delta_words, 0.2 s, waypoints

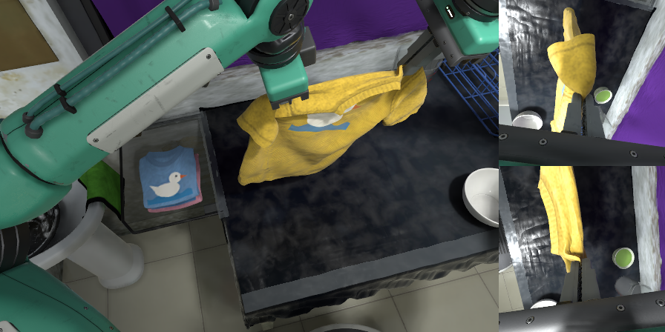R 223 363 398, -26 95 19, -24 -26 94, 2. L 30 363 351, 13 95 29, -24 -26 94, 3. Base. Camera 1536, -5 85 53, 100 6 0

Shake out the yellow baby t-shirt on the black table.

R left 5 down 1 away 19 tipaway 0 close 1 L left 5 down 1 away 19 tipaway 0 close 1 B500500500
